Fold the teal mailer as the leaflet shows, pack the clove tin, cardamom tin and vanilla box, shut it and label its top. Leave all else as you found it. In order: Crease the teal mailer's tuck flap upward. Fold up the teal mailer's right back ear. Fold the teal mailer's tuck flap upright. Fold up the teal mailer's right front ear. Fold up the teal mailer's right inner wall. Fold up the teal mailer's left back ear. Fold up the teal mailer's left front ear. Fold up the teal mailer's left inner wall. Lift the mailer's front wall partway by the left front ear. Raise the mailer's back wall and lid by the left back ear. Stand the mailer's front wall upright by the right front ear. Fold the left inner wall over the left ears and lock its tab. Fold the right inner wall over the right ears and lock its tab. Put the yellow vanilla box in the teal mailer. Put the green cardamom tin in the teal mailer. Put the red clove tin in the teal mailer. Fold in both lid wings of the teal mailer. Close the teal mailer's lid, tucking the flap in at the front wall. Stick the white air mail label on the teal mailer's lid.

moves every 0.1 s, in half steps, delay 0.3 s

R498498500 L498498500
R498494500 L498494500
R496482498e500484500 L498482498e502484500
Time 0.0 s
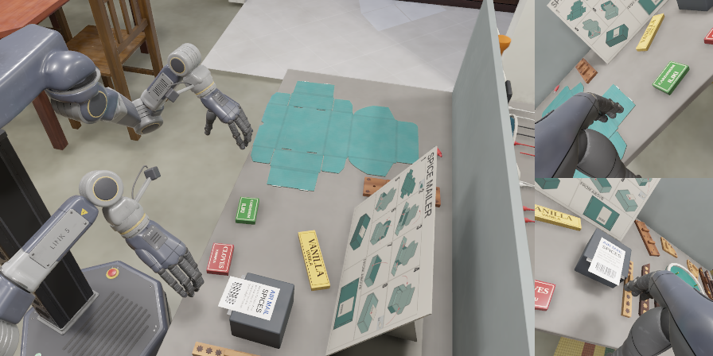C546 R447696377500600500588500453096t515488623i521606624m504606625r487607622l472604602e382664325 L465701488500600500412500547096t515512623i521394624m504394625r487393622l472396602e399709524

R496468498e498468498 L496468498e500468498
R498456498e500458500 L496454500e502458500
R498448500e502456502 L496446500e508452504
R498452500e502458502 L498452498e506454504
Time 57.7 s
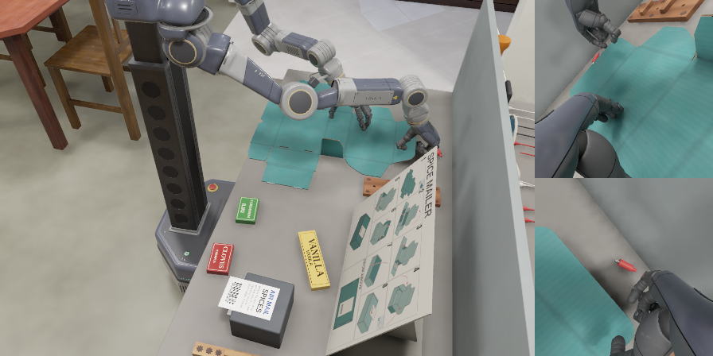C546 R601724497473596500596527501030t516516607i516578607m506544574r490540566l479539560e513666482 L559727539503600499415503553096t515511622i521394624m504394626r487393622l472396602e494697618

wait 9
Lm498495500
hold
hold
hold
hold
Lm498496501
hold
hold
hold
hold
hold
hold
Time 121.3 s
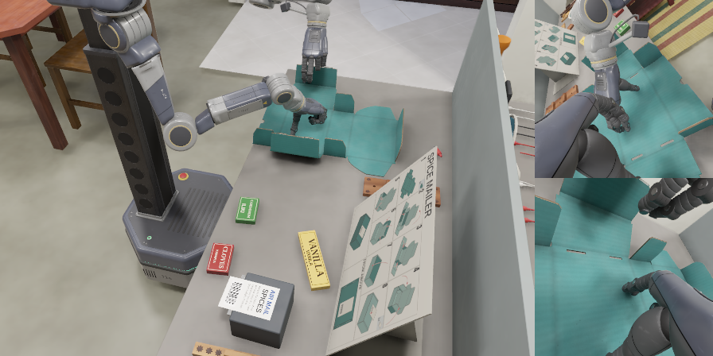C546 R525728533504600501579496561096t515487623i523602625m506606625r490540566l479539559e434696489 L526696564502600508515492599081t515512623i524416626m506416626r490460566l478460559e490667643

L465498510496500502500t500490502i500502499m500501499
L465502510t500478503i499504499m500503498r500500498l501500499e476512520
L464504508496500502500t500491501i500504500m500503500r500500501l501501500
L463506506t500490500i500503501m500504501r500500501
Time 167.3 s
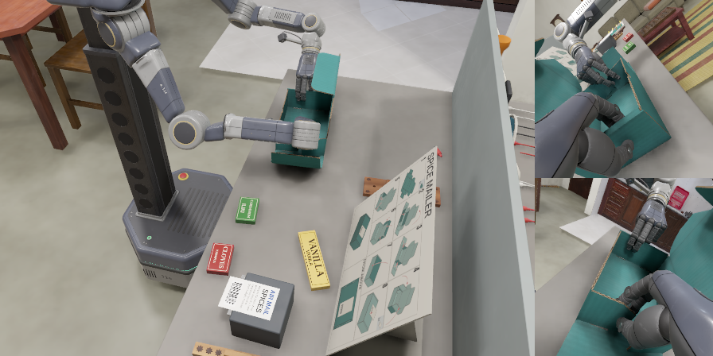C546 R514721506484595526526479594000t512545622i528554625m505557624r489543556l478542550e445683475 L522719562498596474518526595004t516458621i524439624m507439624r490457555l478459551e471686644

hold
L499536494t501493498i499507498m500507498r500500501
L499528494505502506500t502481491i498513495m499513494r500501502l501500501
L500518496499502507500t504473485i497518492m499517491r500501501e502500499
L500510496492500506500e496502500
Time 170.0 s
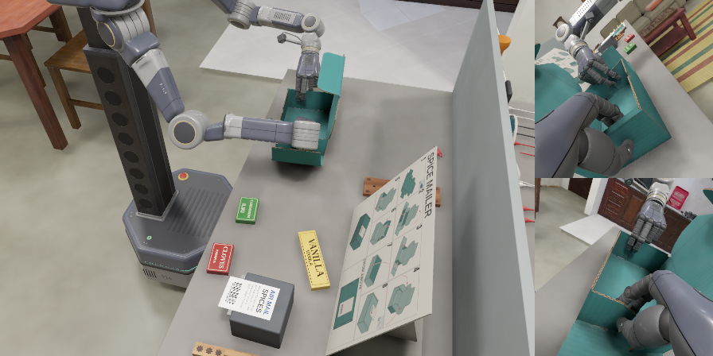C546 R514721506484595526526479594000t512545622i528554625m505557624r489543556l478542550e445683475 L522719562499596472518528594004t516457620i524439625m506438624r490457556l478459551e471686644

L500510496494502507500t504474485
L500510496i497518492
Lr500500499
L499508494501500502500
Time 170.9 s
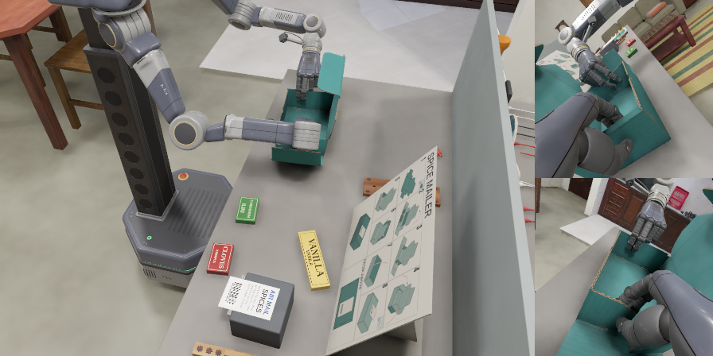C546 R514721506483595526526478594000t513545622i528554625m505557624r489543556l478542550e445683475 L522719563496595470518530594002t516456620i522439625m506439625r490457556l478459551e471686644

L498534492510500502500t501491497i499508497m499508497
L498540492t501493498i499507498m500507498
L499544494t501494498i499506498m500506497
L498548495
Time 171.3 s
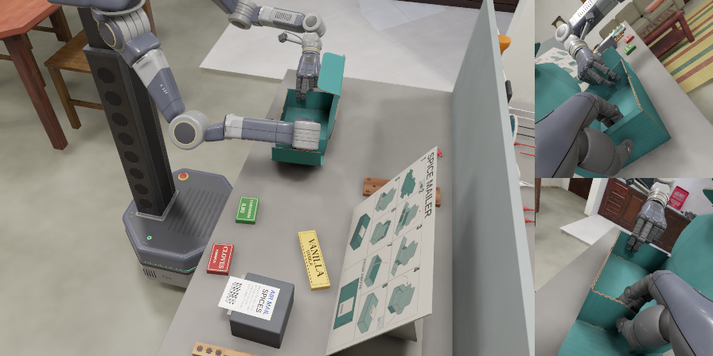C546 R514721506483595526526479594000t513545622i528554625m505557624r489543556l478542550e445683475 L522719562497596473518527595003t516457620i523439625m506439624r490457555l478458550e471686644

L498552495t500495499m500506498
Li500505498m500505498
L498554492t500496499
hold
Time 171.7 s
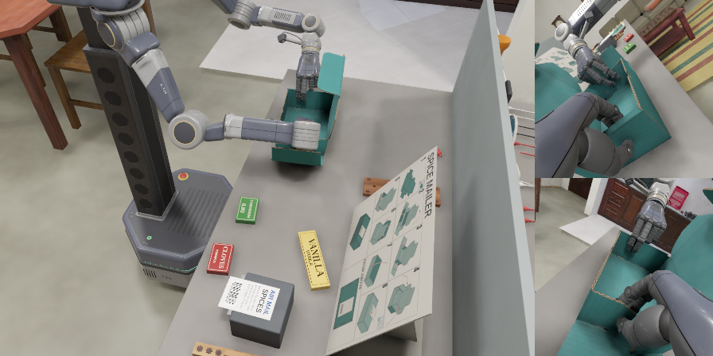C546 R514721506484595526526478594000t512545622i528554625m505557624r489543556l478542550e445683475 L522719562499596473518527595004t516458620i523439625m506439624r490457555l478458550e471686644

Li499505499
Lt500496500
hold
Rt507530483i492482491m500482491 L497552493
R497524497t506523489i493486494m501485494 L497542493t499497500i499504499m499504499e509498496
R497520499t506518492i496487495m499487495 L497530493t499498500
R497516499499500503500t505514494i499488495m496490496 L497518495500502509500
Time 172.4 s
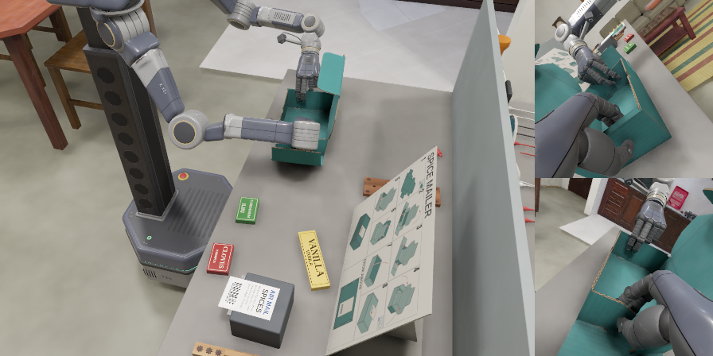C546 R514721506484595526526479594000t512545622i528554625m505557624r489543556l478542550e445683475 L523719562500596472518527595004t517458621i524439625m507439624r490457555l478458550e471686644

R496512500500500500500t504512496i497490496m498490496 L497508495493502508500t500498500
R496508500t504510496m499491496 L497506495494502505500t500498500
R496506500500500500500t504509497i498491497m499492497e496498495 Li500503499
R496506500t504509497i498492497 Lm500503499
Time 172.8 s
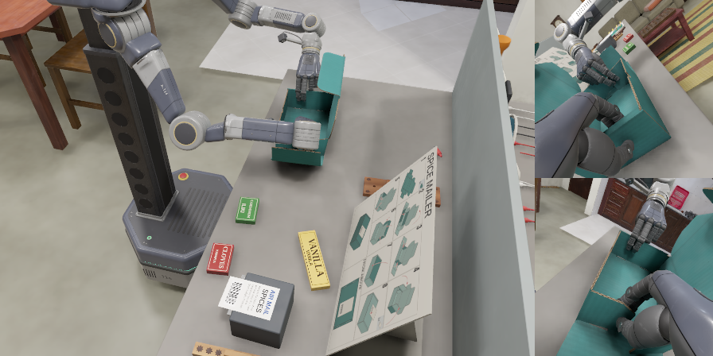C546 R514721506483595526526479594000t513545622i525555626m507558625r489543556l478542550e445684475 L522719562497596472518528594005t516458621i523439625m506438624r490457555l478458550e471686644

Rt504508497m499493497 L497506495501500502500
Ri498493497
Rm500494498
Rt503507498i498494498 L498508496
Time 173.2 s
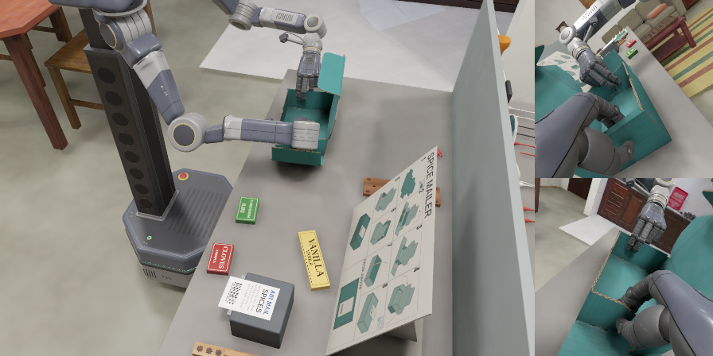C546 R514721506484595527526478594000t512544622i524555626m506558625r489543556l478542550e444684474 L522719562495595469518531593005t516459621i523439625m506439624r490457555l478458550e471686644

R496502500t503506498m500495498 L497514495504500500500t500499500i500502499m500502499
R496498500500500500500t503505499i499495498m500495498 L497520495508500498500
Rt503505499 L497524495510500498500t500500501i499501500m500501500
Rt503504499m500496499 L497530495509500500500t499501501m500502499l500500501
Ri499496499 L497534495
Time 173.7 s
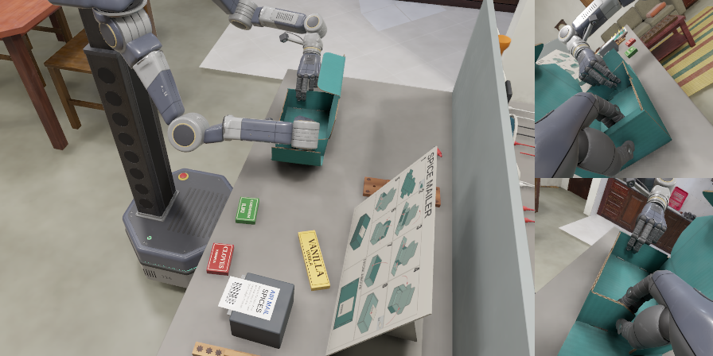C546 R514721506484595526526478594000t512544623i524555626m506558625r489543556l478542550e443684474 L522719562495596471518529594005t516459621i524439625m506439624r490457555l478458550e471686644

Rr500500501l500500501 L496538495506500504500t499502501i500502499m500502499r500500501
L496542495l501501501
Rl501500501 L496544495
L496546495
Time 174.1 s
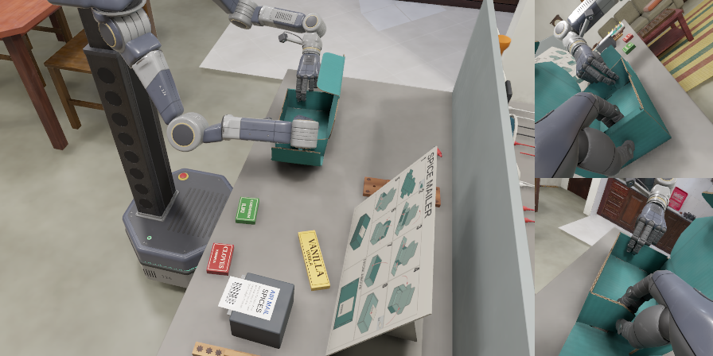C546 R513720506485595526526478594000t512543623i524555626m507558626r489543556l478542550e443684474 L523719562497596474518526595005t517459621i523438625m506438624r490457555l478458551e471685644

R500502500 L496546495r500500501
hold
L496546495
hold
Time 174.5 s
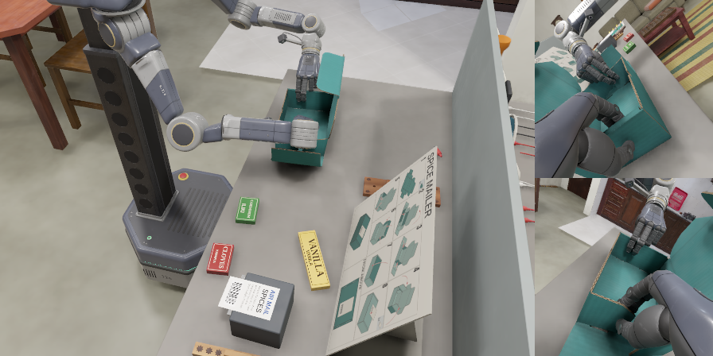C546 R513720506485595526526478594000t512543623i524555626m507558626r490543557l478542551e443684474 L523720562499596473518527595006t517459621i524438625m506438624r490458556l478459551e471686644

L496546495508502507500
Lt499500500i500503499m500503499r500499501
L497546495t500494498i499506498m499506498l501500501
L497548495t500489496i499508497m499508497
Ll500499500
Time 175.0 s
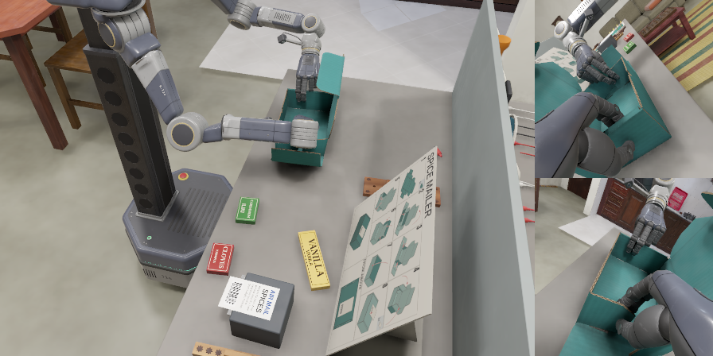C546 R513720506485595526526478594000t512543623i524555626m507558626r490543557l478542551e443684474 L523720562499596473518527595006t517459621i524438625m507438624r490458556l478459552e471686644

L497550495r499499500
Ll500500499
L497552495
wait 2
R500504500496500491500t504508497i499495498m500495498 Lt500492498i498506499m500506498
R498504501492502482500t504509496m500494497 Lt500494499i499505499
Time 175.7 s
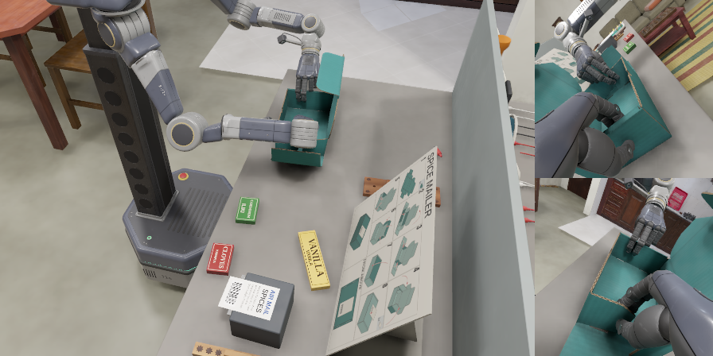C546 R513720506485595526526478594000t512543623i524555626m507558626r490543557l478542551e443684474 L523720562500596472518527594004t517458621i524439624m506439624r490457556l478458551e470686644

R496504502493506481500t504509497r500500499 Lt499495499m500505498
R497504499496510486500 Lt499496499i499504498
R501502497503510503500 Lm499504498
R503504497509508520500 Lt499497500i499504499m499504499
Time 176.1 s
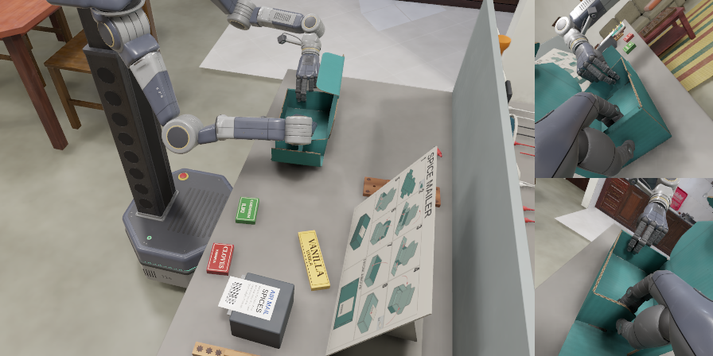C546 R513720506494597523525479595000t512544622i524555626m507558626r490543557l478542551e440686474 L523720562500596472518527594004t517459621i524439625m507439624r490457556l478459551e470686644

R505506497512506530500t504509497
R505510497512502530500
R504514498508500523500
R501520497505500515500 Lt499498500i499503499
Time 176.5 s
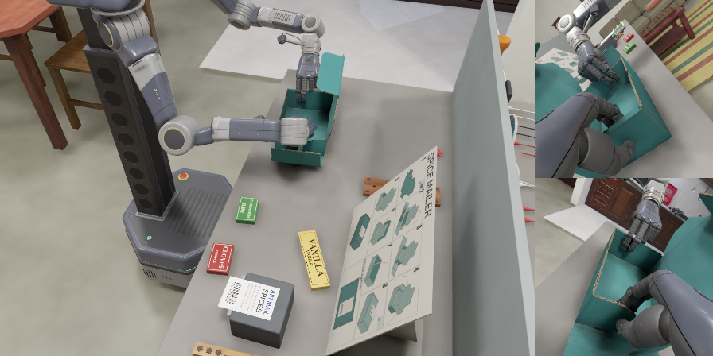C546 R513720506491596526533478592000t511544622i524555626m507559626r490543556l478542551e438688475 L523720562500596472518527594005t517459621i523439625m506439624r490457556l478459551e471686644

R499524498
R497528499 Lm500504499
R497528499m499491497
R497528497t505505498i498493497m499492497
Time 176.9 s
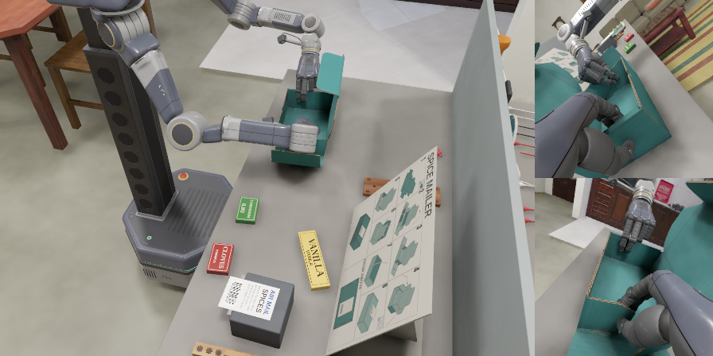C546 R513721506479593532537478590000t511545622i524555626m507559625r490543556l479542551e444684475 L523720562500596472518527594005t517459621i523439625m506439625r490457556l478459551e471686644

hold
hold
hold
R499518498499498507500t503504499i499495498m499494498
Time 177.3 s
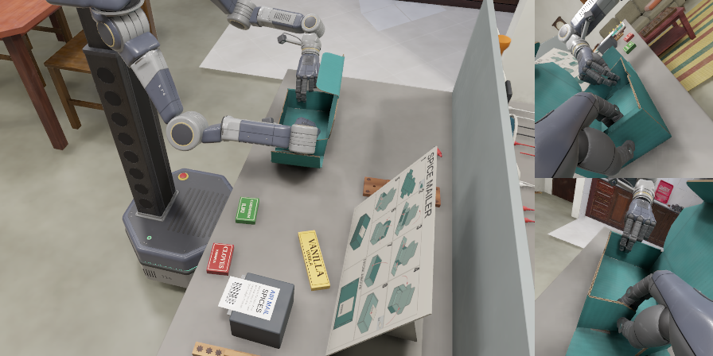C546 R513721506480593531536477590000t512545622i524555625m507560625r490543556l479542550e444684475 L523720562500596472518527594005t517459621i523439625m506439625r490457556l478459551e471686644

R502510499497498503500t501501500i500498500m500498500l500500501
R502506499493496494500t500499500i500501500m500501500l500501500
R499502498488494488500t500498500i500502500m500502500l500500499
R498502496483492482500t500497500i500503500m500503500
R499500498480490476500t501496500i500504500m500504500
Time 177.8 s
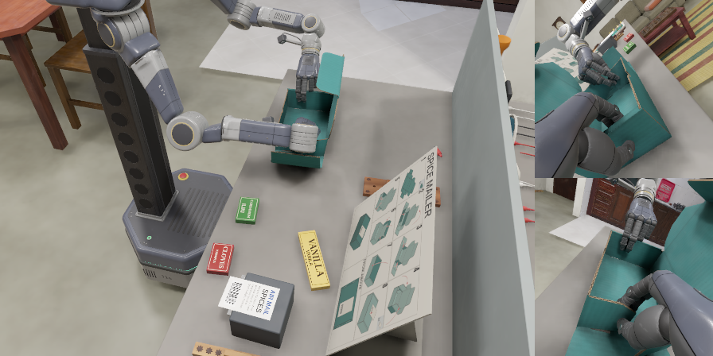C546 R513721506480593530536479591000t511544622i524555625m507559625r490543556l479542551e444684475 L523720562500596472518527594005t517459621i523439625m506439625r490457556l478459551e471686644

R500496496479490474500t502484502i500513500m500511500r500498504l500499501e475510494
R500494496479490474500t503481502i500515500m499511500r500499504l501498505
R499494494481492473500t502484502m499507500r500498507l501497505
R499496494481494473500t502491501l501499506
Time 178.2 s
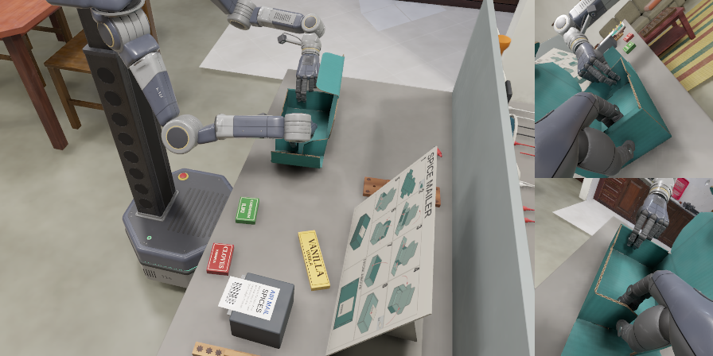C546 R513721506493598517528485595004t511541622i524558626m507563625r490543556l478542550e439687475 L523720562500596472518527594005t517459621i523439625m506439625r490457556l478459551e471686644

R502494495483496473500i499501500r500500503
R504496494487498477500t501498500r500500502l500500503
R504500494492500488500r500500502
Rl500500502
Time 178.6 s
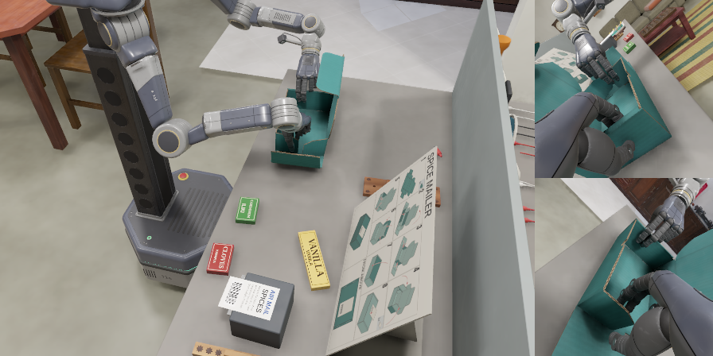C546 R513719504513599502520496598035t514523624i524573626m506573625r490541563l479539556e433690475 L523720562500596473518527595005t517459621i523439625m506439625r490457556l478459551e471686644

R505504497500500500500r500500502
hold
hold
R509504491500500500500
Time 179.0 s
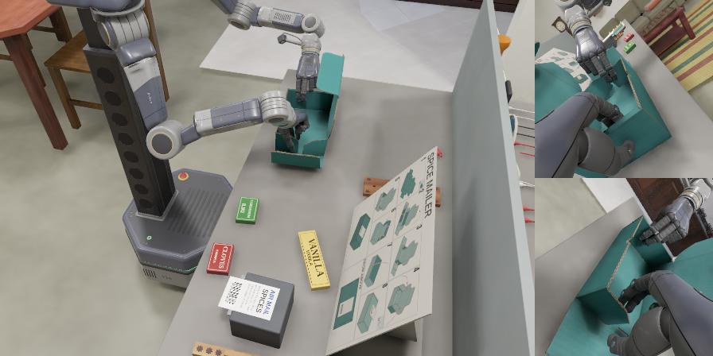C546 R513718503524597495519500598037t515521624i523573626m506573625r490541566l479539559e429692476 L523720562500596473518527595005t517459621i523439625m506439625r490457556l478459551e471686644

R517502484499500498500
R528502480500500496500
R538502482500500496500
R542502487
R538504491
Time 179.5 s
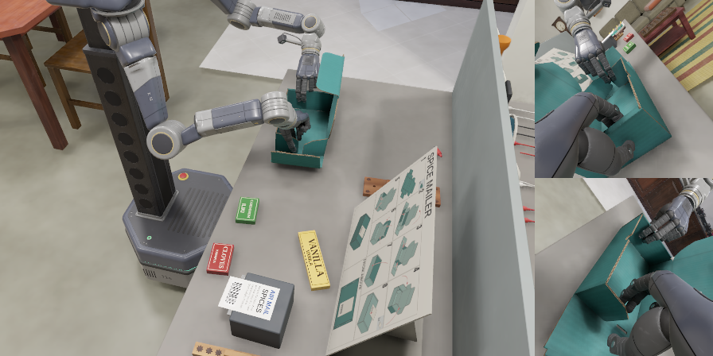C546 R515718502525597495519500598037t515521624i523573626m506573625r490541566l479539560e429692476 L523720562500596473518527595005t517459621i523439625m506439625r490457556l478459551e471686644

R523504494
R512502497
hold
hold
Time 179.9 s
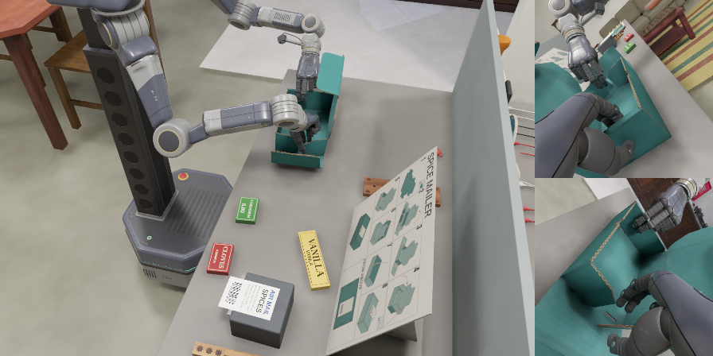C546 R523717499527596495519500598037t515521624i523573626m506573625r490541566l479539560e436688474 L523720562500596473518527594005t517459621i523439625m506439625r490457556l478459551e471686644

hold
hold
R503506497
R505508496
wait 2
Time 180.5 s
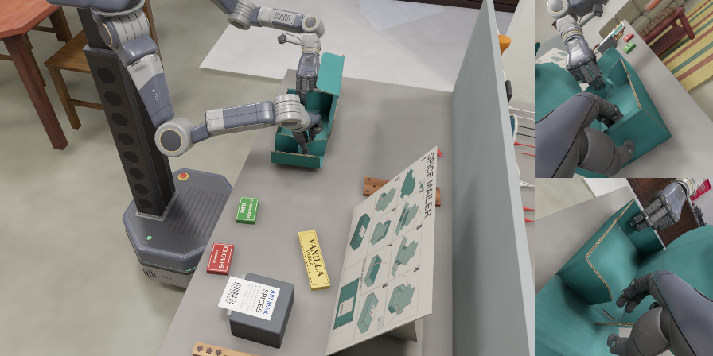C546 R523717499527596495519500598037t515521624i523573626m506573625r490541566l479539560e436688474 L523720562500596473518527595005t517459621i523439625m506439625r490457556l478459551e471686644

hold
R502504499t500504500i500494500m500495500
R503504501
R503504503t500504500i500494500m500495500
R503502507t500504500i500494500m500495500
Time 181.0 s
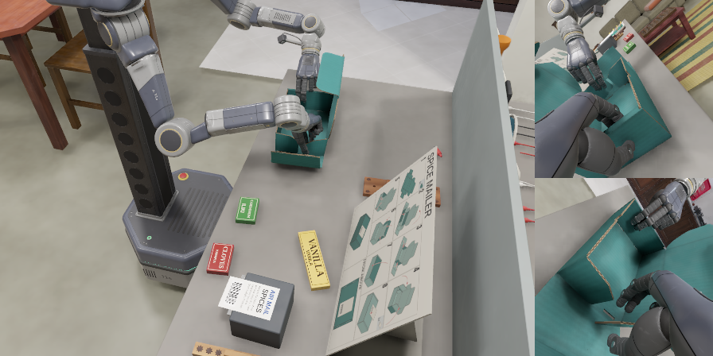C546 R523718499527596495519500598037t515521624i523573626m506573625r490541566l479539560e436688474 L523720562500596473518527595005t517459621i523439625m506439625r490457556l478459551e471686644

R504504509i500494500m500495500
R505504511500504500500t500503500i500494500m500495500
R503502512500506500500t500504500i500494500m500495500
R503502512500508500500t500504500i500494500m500495500
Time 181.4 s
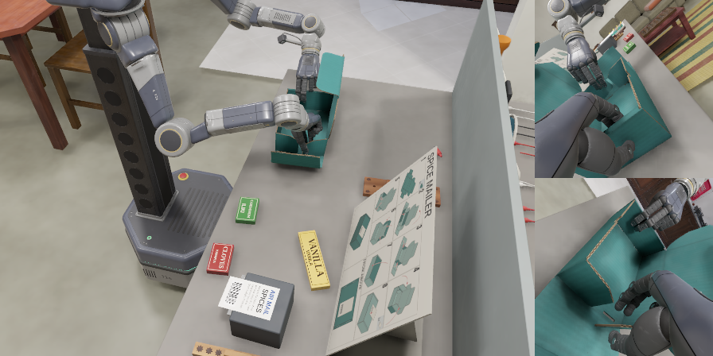C546 R523718500527596495519500598024t515526624i523564626m506566625r490541566l479539560e435689474 L523720562500596473518527595005t517459621i523439625m506439625r490457556l478459551e471686644

R506504513500510500500t500504500i500493500m500495500
R509504516501510502500t500504500i500493500m500495500
R509504516501508502500t500504500i500494499m500495500
R510504513500508500500t499505500m500494500
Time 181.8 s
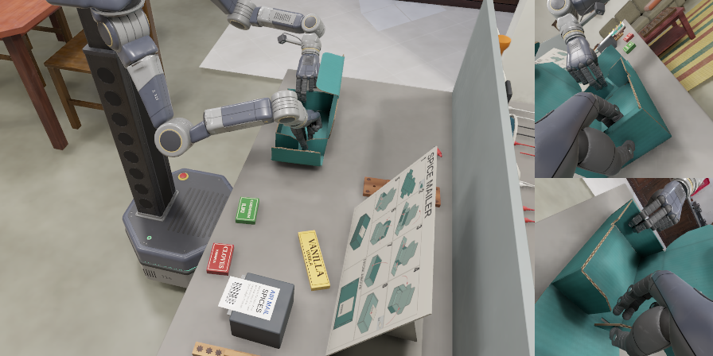C546 R523717503527596493523500597015t515530624i523558626m506560625r490541566l479539560e434690476 L523720562500596473518527595005t517459621i523439625m506439625r490457556l478459551e471686644

R509504511500508500500t499505500m500495500
R509504511t500506498i499497499m500497498r500500499
R509504505500502500500t502519493i497489496m499492495r500500497l500500498
R505506497t504531484i495482491m499487491
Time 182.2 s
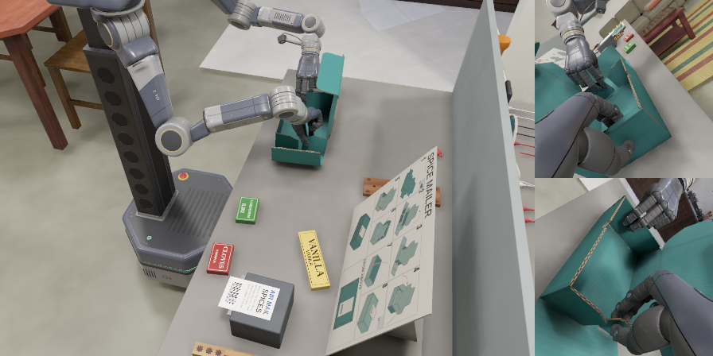C546 R524717507527596491530500595003t516534624i524550625m506554626r490541566l479539560e434691477 L523720562500596473518527595005t517459621i523439625m506439625r490457556l478459551e471686644

R499508487500496500500t504534481i494480489m499486491r500500497l501500497
R493510481500492500500t504535481i494479489m499486491r500500497e491498489
R493516481i494480490m500486492l501501498
R493522485r500500497l501501498
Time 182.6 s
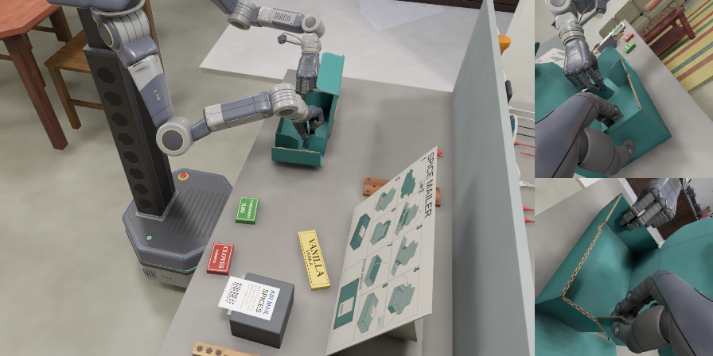C546 R524718508526596491532500595000t516537624i523550625m505549623r490541564l478539558e435691478 L523720562500596473518527595005t517459621i523439625m506439625r490457556l478459551e471686644

R496524491i494482491l500500498
R502520495r500500497l500500498
L497548495
R505516496r500501497l500501498
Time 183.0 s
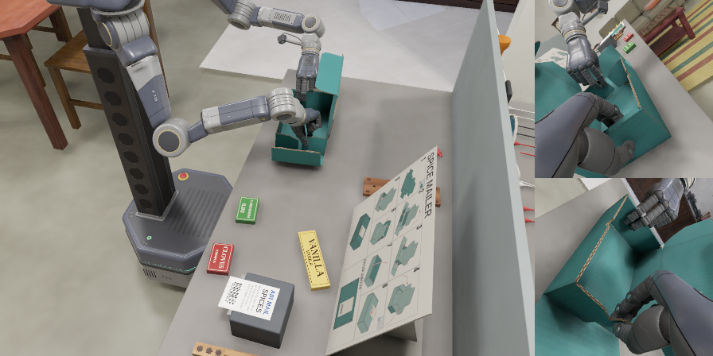C546 R522719505528596492529500596000t515537623i523548625m507549623r490541561l479540555e433691477 L523720562499596473518527595005t517458621i523439625m506439625r490457556l478459551e471686644

hold
hold
R505512496502500504500t503519493i497491496m499493496 L497542499t500499500i500502499m500502499
R506508493t500501500i500499500m500499500r500499501l500500501 L499534498t500501500i500501500m500501500
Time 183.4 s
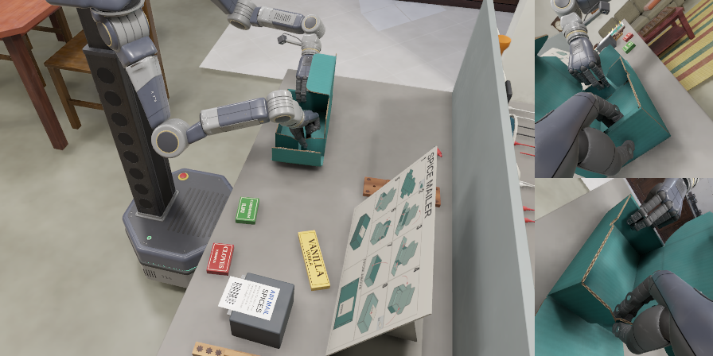C546 R522719505528596492529500596000t515537624i524548625m507549623r490541557l478541552e432692477 L523720561499596473518527595005t517458621i523439625m506439625r490457556l478459551e471686644

R506504493t500499500i500502500m500501500 L499526498t500502500i500499500m500499500
R505502496t500498500i501505501m500502500 L499518498t500503500i500497500m500497500
R504500498t500498499i501507501m500504500 L499510498507500506500t500504501i500496500m500496500e512492501
R502496499t500494500i501513500m500510501r500500502l500500501 L497502499509500505500t500510502i500494500m500493500r500501502l500501501e515488504
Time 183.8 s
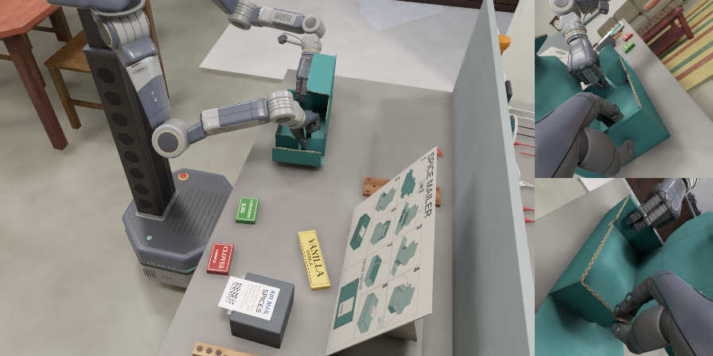C546 R522719504527596492529499596000t515535624i525548625m507550623r490541557l478541552e432691477 L523720561498597474518526595006t516459621i523438625m506438625r489457556l478459551e471686644

R497484499503498505500t500487500i501520500m500516502r500500504l500500502 L497486499511500504500t499512502r500501505l501503503
R493470499505498511500t500491501i500516500r500499504l501498503 L497470497513500500500t499511502r501503507l501502505
R488462497507498515500t500497500i499510500r500500502l501498503 L497452497516500497500r501501507
R484456494509496516500t500502500r500500502l501499504 L495444498516500497500t499504501r500500504
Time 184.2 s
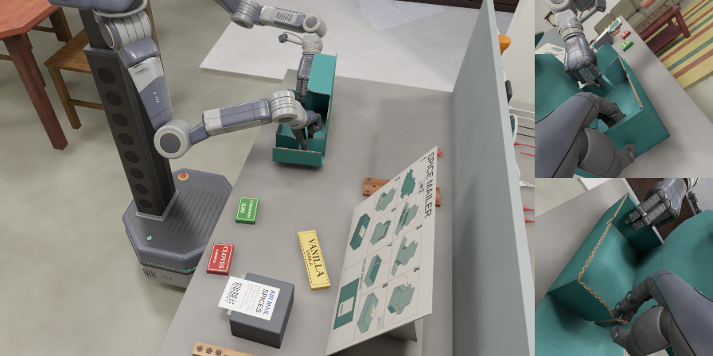C546 R523718504525597493528500596017t515528624i525558626m507560624r490540560l478541554e434691476 L523719561497598479518521596022t516468623i523432625m506431625r490458558l478460552e474684645

R480450489509494516500r500500502 L497446497516500497500i500499500r500500502l500500502
R476446482510494517500r500500502l500500502 L497454495514500498500r500500502e538460500
R471452469512492517500r500500502l500500501 L491474480509494500500t500501500l500500502
R464462459514490511500l500500501 L481498463506490499500
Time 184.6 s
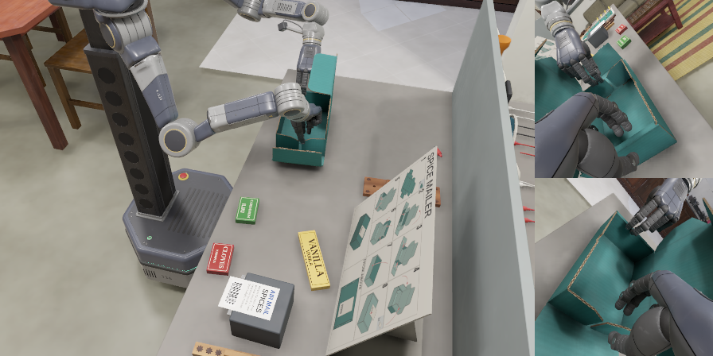C546 R520710503515599499526497596029t515525624i524568626m507568625r490540563l479539558e437687473 L522709561499599490518510598029t515475624i523431625m506430625r490459564l479461556e479679645

R464470450516492506500r500500502 L474514444506484499500l501500502
R469478446517494503500 L475526432506480499500
R476488443521496502500 L486548440504484498500
R481498438523498498500 L501566460502490499500e496518473
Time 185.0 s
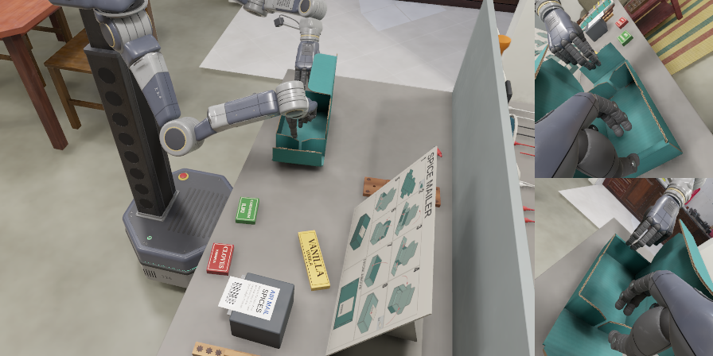C546 R513700496505599509520490597028t515525624i524568626m507568625r490540565l479539559e440682469 L520705555500600497513503599031t515476624i523430625m506430625r490459566l478461558e484674644

R485506443524498495500 L508578479500494500500e490520483
R487512449522500496500 L506578493499496498500
R488518455522500496500 L500560500
R491524460524500495500 L499534503
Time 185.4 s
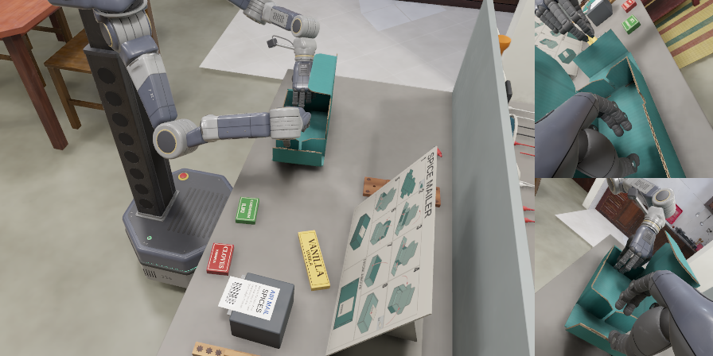C546 R508698482506596528517471594028t515525624i524568626m507568625r490540566l479539560e436681464 L519719544500600500502500600031t515476624i523430625m506430625r490459566l479461559e485678636

R490530465524500495500 L499518503
R494536472522500496500 L498516501
R499550487518500496500 L498520501i500499500
R503562505513500499500 L499524503t500494499i500502500m500503499r500500499l500500499
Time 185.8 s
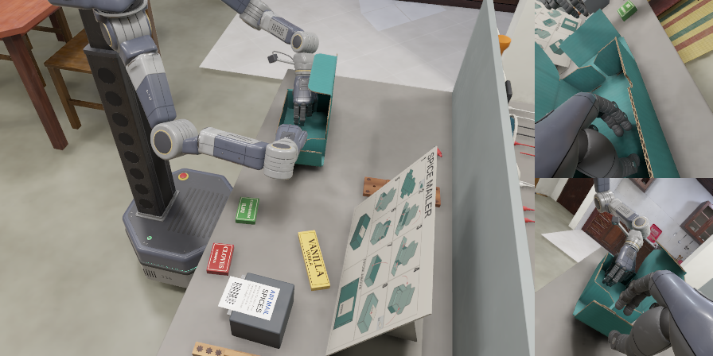C546 R506702474508590543517456588028t515525624i524568626m507568625r490540566l479539560e436680463 L519727543500600500501500600031t515476624i523430625m506430625r490459566l479461559e482681635

R504562514509500500500 L499528503t501487498i500504500m500505499r500500497l500500498
R504556514506500499500 L497530503t502480496i499508499m500508498l501500497
R504548514504500498500 L497532503r500500497
R503538512502500499500 L497534503t501483497m500503499r500500497l501499497
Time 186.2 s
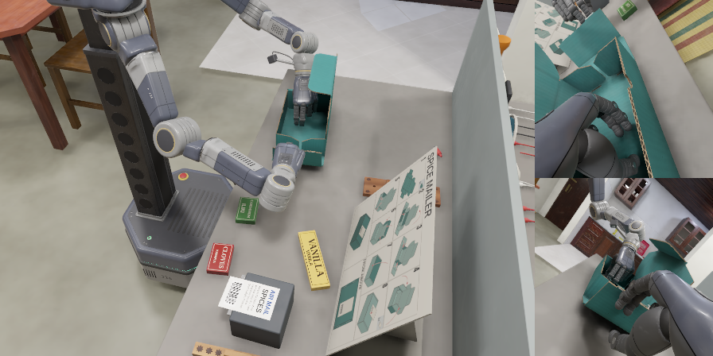C546 R506713473510583555515444581028t515525624i524568626m507568625r490540566l479539560e438679464 L519727543501600500501500600031t515477624i523431625m506432625r490459565l479461559e482681635

R502520508 Lt500499500i500502500m500498500
R500504504500500500500 L500530513t498517504i501493503m500492502r500500504l499500503
Lt498521504i502491503m500491502l499500504
Lt498524505i502490504m500492503
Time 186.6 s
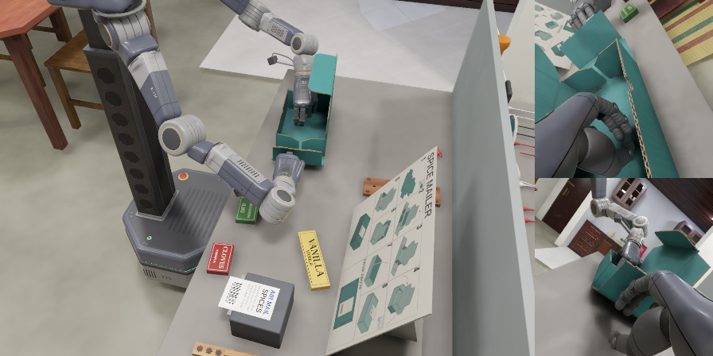C546 R507723475511581558515441580028t515525624i524568626m507568625r490540566l479539560e441679466 L519728542500600497501503600006t517459621i523437623m506438623r491459561l479461555e482682634

Lt498525504i502489503m500493502l500500502
Lt497525504i501489503m500494503
R501498502 Lt497525503i501488503m500495502
R500496504 L498534510t497525503i501488503
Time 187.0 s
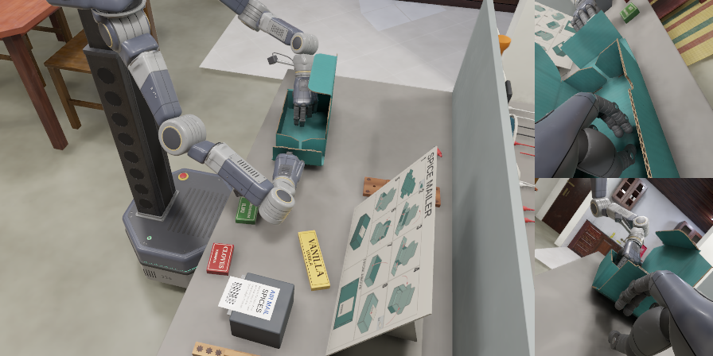C546 R506723476511581558515441580028t515525624i524568626m507568625r490540566l479539560e442679466 L519727542500600497501503600017t517465622i523435624m506432624r491460566l478460559e481682635

R500496504 Lt497524502i501488502
Lt498522501
Lt498519501i501490501
Lm500499501
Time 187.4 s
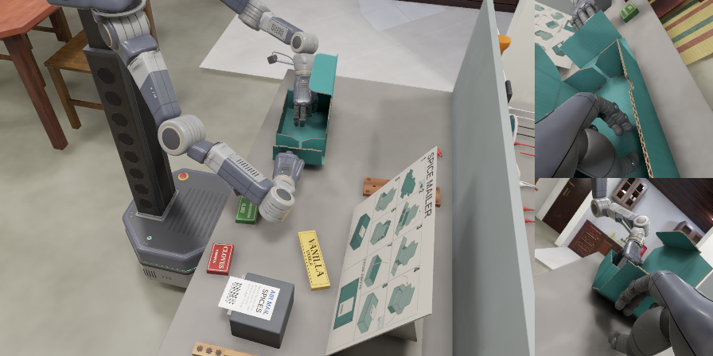C546 R506722476511581558515441580028t515525624i524568626m507568625r490540566l479539560e441679466 L519727542501600498501502600030t515475624i524431626m506428626r490459566l478461560e482682635

Lt500512501
R507500510 Lt501508501i500496500
R511498519500498500500e501500502 Lt501504501m500500501
R510488526510498498500e502500504 Lt502501501i499499500m500501500
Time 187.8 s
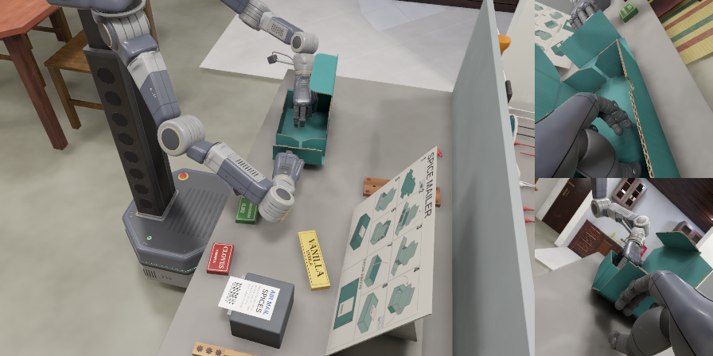C546 R506722476511581558515441580028t515525624i524568626m507568625r490540566l479539560e441679466 L519727542501600499501501600044t513486625i525425626m506428626r490459566l478461560e482682634

R509474529521500497500m499501500e503504507 Lt502499501i499500500
R510466535517500499500 Lt502496501i499501500
R509464540 Lt503494501i499503500m500502500
R507468545 Lt503492501i499504500
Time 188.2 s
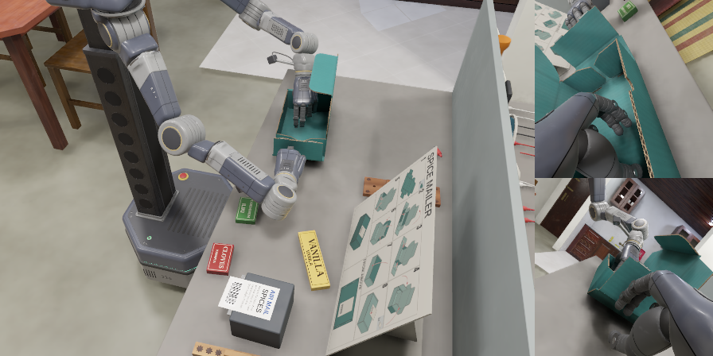C546 R508720480511578562514437576028t515525624i524568626m507568625r490540566l479539560e441679466 L519727542501600499501501600046t513488625i525425626m506428626r490459566l478461560e483681634

R509474549 Lt503490500i498505500
R511480552 Lt504488499i498507499m500502499
R511486552 Lt504487498i498508499m500501499
R508494536 Lt505485498i498510499
